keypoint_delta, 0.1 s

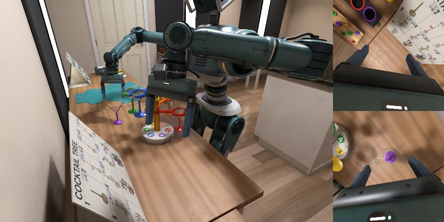R -307 396 968, -2 96 -26, -100 0 6, 100. L -6 244 398, -14 96 -22, -83 0 55, 100. Base. Camera 566, -1 46 89, 100 2 0

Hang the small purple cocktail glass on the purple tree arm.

R498504501500501500500500500 L500500499
